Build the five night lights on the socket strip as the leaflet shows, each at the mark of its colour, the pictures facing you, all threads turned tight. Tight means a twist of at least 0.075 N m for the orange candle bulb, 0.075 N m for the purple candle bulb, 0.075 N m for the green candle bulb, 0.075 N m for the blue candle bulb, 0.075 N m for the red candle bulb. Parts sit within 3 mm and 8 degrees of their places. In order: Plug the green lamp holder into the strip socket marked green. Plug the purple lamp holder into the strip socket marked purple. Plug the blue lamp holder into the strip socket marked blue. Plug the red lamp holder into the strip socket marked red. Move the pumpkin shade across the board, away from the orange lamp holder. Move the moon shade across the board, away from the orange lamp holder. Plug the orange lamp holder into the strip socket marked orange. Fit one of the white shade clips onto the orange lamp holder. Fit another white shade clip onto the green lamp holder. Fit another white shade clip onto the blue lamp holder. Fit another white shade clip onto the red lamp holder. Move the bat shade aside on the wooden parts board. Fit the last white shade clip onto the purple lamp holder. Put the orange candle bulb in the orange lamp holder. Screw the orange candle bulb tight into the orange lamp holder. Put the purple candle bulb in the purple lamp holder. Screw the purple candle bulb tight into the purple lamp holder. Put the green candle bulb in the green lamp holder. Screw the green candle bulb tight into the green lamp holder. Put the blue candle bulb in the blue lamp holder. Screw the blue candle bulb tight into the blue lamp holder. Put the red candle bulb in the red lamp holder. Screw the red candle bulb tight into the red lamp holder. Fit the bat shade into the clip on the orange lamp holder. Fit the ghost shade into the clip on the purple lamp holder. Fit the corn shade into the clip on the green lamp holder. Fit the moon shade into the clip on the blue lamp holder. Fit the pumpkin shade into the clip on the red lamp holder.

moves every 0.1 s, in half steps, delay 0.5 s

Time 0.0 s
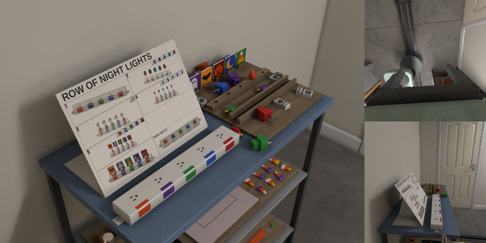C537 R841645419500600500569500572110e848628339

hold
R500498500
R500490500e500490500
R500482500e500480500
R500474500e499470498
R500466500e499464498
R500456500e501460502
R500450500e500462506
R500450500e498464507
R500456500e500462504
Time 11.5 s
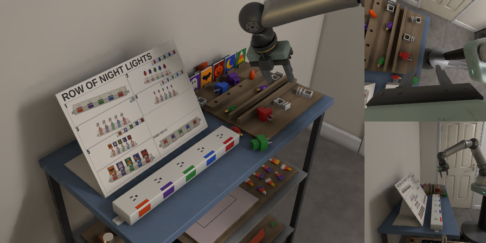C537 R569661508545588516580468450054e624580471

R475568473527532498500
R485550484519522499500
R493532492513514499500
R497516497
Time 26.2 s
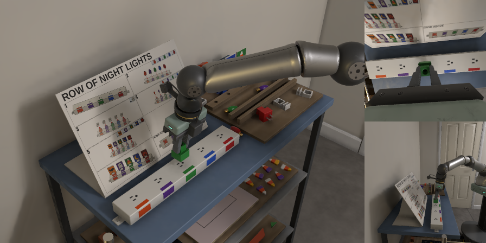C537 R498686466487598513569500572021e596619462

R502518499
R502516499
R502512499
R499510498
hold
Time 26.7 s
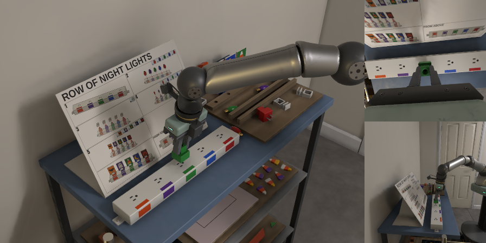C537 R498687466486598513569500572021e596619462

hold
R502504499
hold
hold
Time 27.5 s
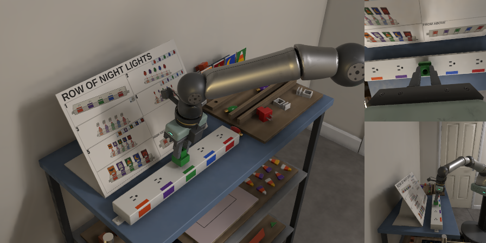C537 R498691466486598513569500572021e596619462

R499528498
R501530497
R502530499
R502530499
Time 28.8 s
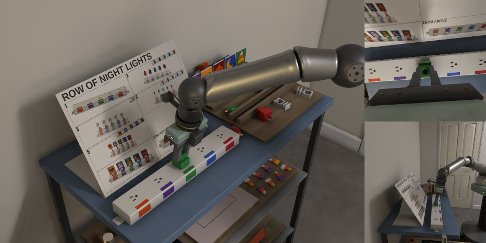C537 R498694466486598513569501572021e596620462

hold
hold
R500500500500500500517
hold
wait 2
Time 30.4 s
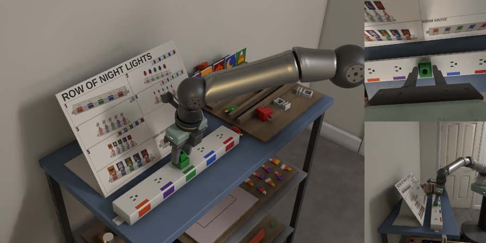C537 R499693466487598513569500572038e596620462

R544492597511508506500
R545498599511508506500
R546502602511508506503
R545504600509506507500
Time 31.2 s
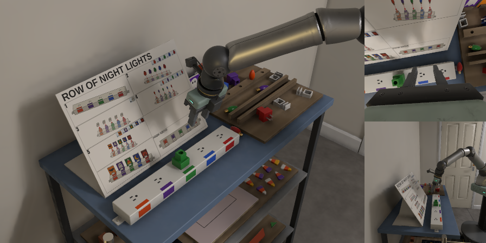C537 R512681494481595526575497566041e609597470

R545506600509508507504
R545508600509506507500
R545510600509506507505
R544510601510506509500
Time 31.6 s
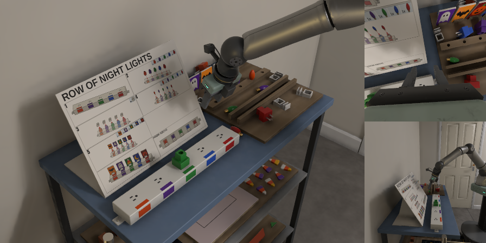C537 R522682516477591534578497562044e615590476

R544510601510506509500
R543516599512508508500
R540518596512508508503
R530522583510506509500
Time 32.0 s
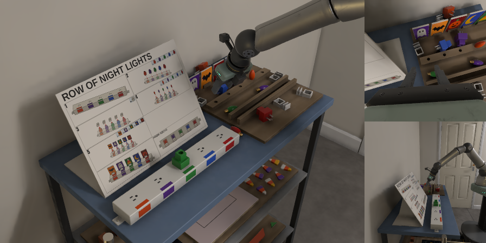C537 R531683536475588540582497558048e619588483

R525522570507504508500
R517520549506504504500
R507514529503502503500
R502508510
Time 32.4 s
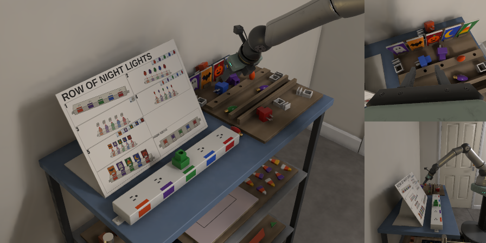C537 R542686561471582549585498553049e621589489

R501502504
hold
hold
hold
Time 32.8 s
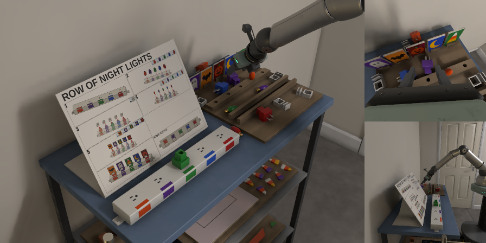C537 R547691577469578555587500549052e620593494

R499506503503500501500
R498514505
R494524507
R494530511
R494530511
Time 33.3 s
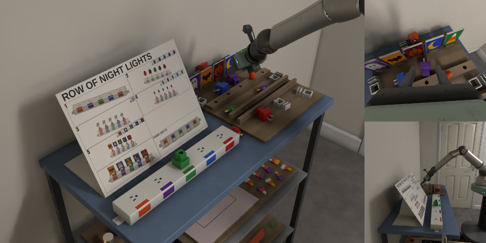C537 R548692578468577555587500549052e619594495

R495528508502500499500
R496518506
R498510501
R501502502
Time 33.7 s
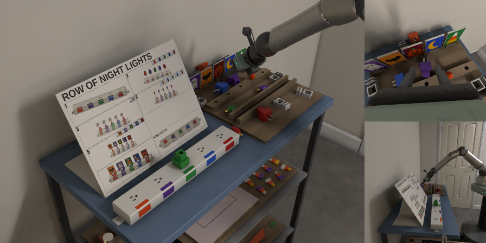C537 R547695579468576556587500549052e617597495

hold
R500500500500500500476
hold
hold
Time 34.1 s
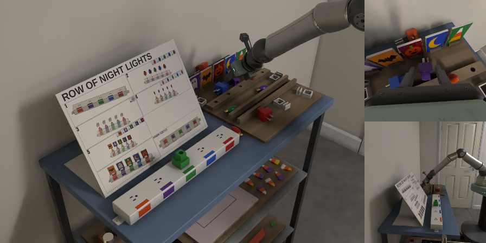C537 R546701581468576557587499550052e614601496

hold
hold
R500500500500500500492
hold
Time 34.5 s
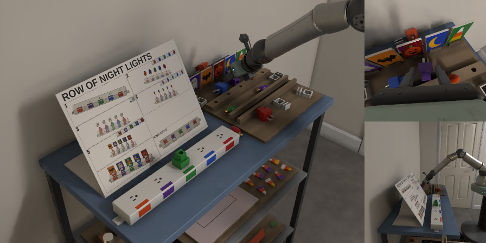C537 R546701581468576557587499549050e614602496

hold
R502494499
R502484495499500503500
R504472488493502505500
R505466479486506508500
R503462469474512516500
R503466458464516523500
R500472451454518526500
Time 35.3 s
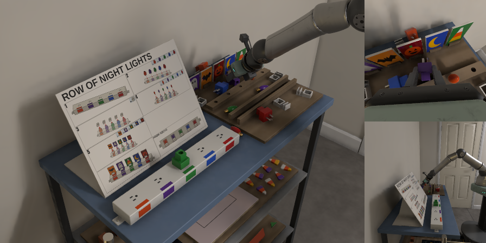C537 R546700581468576557587499550035e614601496

R497480443448522527500e578480562
R498486439445524524500
R498486434442524522500
R497488432441524519500
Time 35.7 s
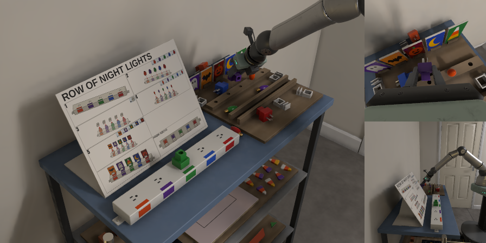C537 R547693577465579550589511544035e622594499

R497492432439526513500
R497494432437526509500
R497494432438524507500
R500498434439524502500
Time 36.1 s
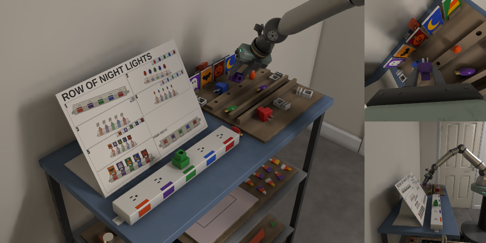C537 R547689565456586526590540519035e637589510

R499500436437524499500
R498502441438522494500
R501506446439520492500
R500514455444516489500e503542535
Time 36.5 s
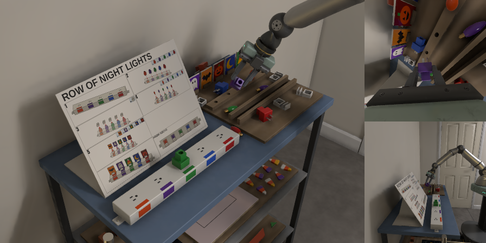C537 R546686550449586496585550480035e646590518

R500516466455512490500
R500516478469510493500
R501512485481506496500
R502506493490502497500
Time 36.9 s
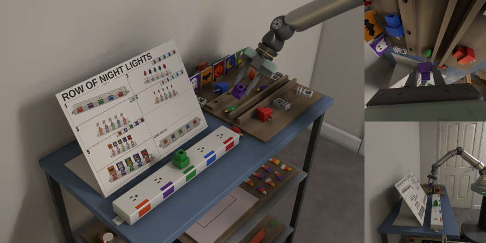C537 R546686536446578467578531446035e649594524

hold
hold
hold
hold
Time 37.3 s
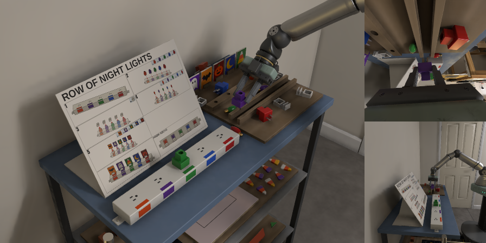C537 R546689528447567448573505432035e649602530

R500506500
R500512500
R500518500
R500524500
R501524502
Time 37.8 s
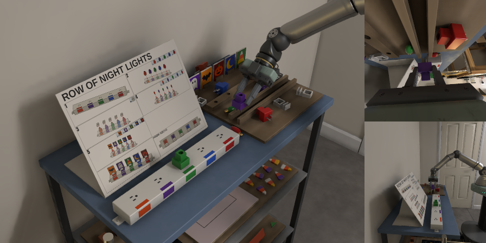C537 R546690527447565446572501431035e649604531

R501522502498500501500
R500514500
R500508500
hold
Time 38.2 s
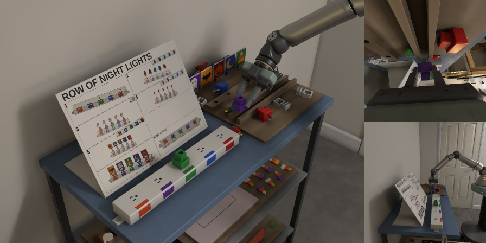C537 R546692527447565446572501431035e648605532

hold
R500502500500500500517
hold
hold
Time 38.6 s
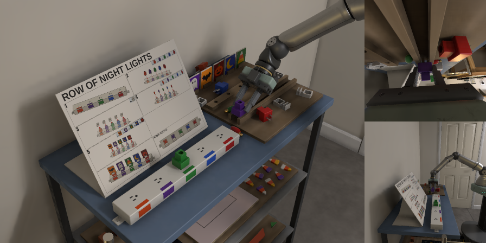C537 R546697527447565445572500431035e648608533

hold
R500498500
R501492504
R504486505502500499500
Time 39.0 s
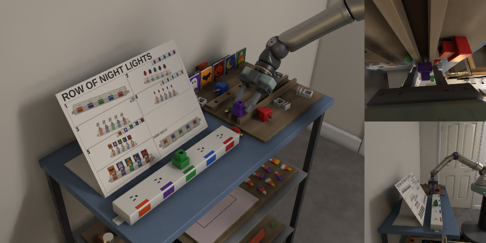C537 R546697527447565445572500431040e648608533

R507476508505500496500
R510468509509500490500
R509466507517500483500
R506468504527498475496
R499476498538498464500
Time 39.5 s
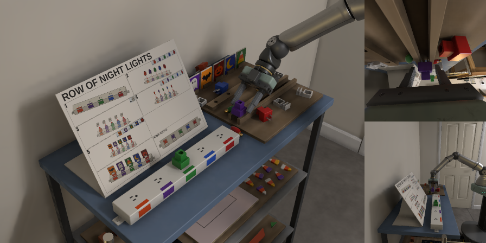C537 R547696528447565445572500431052e648608533

R493484494545500457493
R489488489548500453500
R489488489548500453500e426486404
R489488489550500453500e427504410
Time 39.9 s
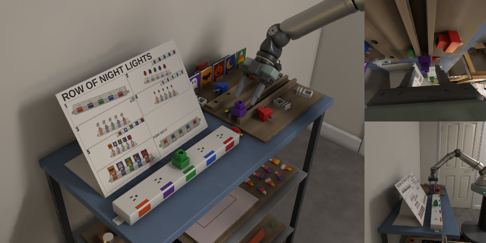C537 R549689529454575452572500431052e647600527

R487488490550500453495
R487490490550500453500
R492494490549500455500
R495498493544500459500
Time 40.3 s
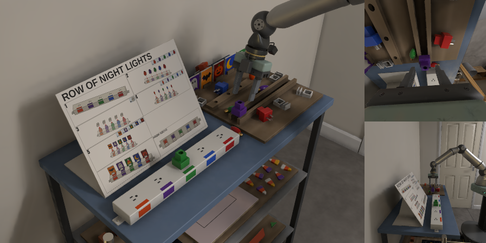C537 R547686528482597481573500431045e633590507

R497502497538500464500
R498506501528500474500
R500506500518500485500
R502502499508500493500
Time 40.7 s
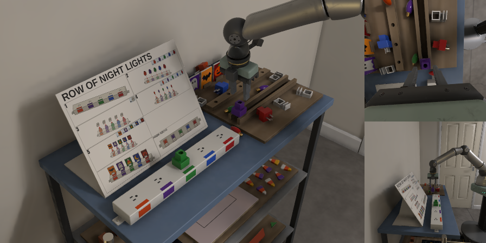C537 R545683526513598513573499431040e617593489

R500502500503500497500
hold
hold
hold
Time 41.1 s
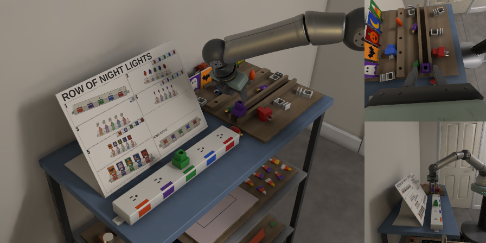C537 R544683525537584540572500431040e605605478

R503508501
R503516503
R505524507500502500500
R507530508
R507532508
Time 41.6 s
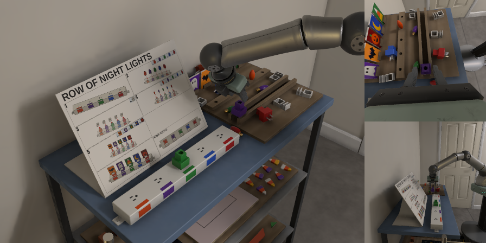C537 R544683525540582542572500431040e603607476

R507528506
R504520505
R501510504
R501504502500502500500
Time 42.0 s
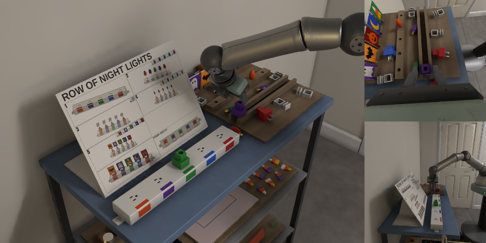C537 R545687526540582541572500431040e603608477

hold
hold
R500500500500500500474
hold
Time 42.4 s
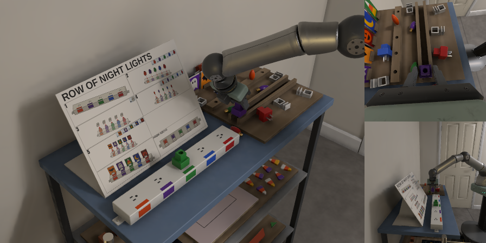C537 R546692527540582541572500430040e602610477

hold
hold
hold
R500500500500500500491
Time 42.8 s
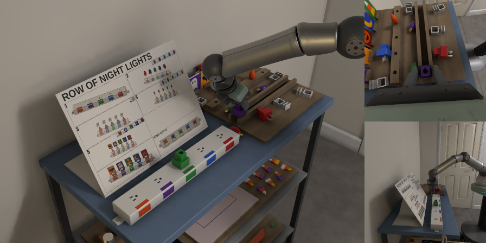C537 R546693527540582541571500430040e602610478

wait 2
R500492500
R499482498500498500500
R496466495498494501500
R489452489496490501500
R477440475494480502500
R465434460493470503500
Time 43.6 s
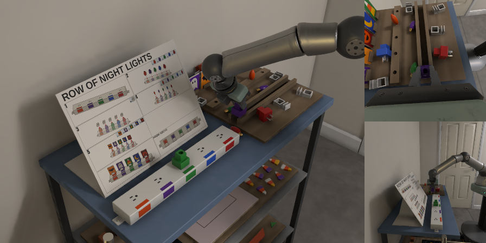C537 R546693527540582541571500430021e602610478

R454436443491462504500e518466485
R444444434489458504500
R435454427491454504500
R432464419493454503500
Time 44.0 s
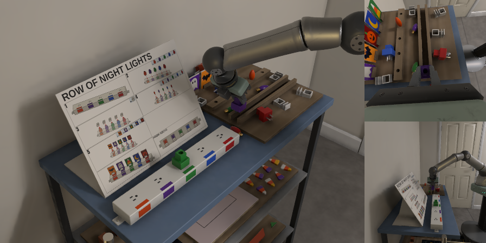C537 R546688527539582541573500432021e604606477

R431474415493454505500
R428482414495454504500
R427490412498456505500
R427500412500456504500
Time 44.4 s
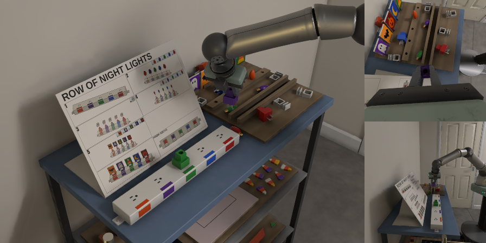C537 R535672515524587544590498456021e608599473

R428506414501454504500
R427514412504454505500
R430522413507454506500
R431530415507454506500
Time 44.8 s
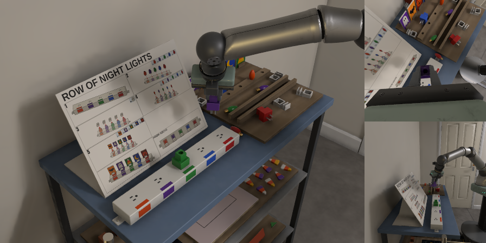C537 R520666496506589545600499490021e606600466

R433540421508454505500
R438550428510454505500
R449554440511458506500
R460552453510466505500
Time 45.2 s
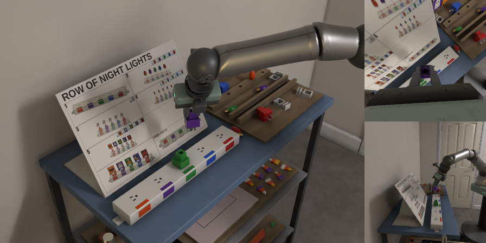C537 R504667477487589545597501525021e601607457

R475542469506476504500
R485530484503486503500
R494512496503494501500
hold
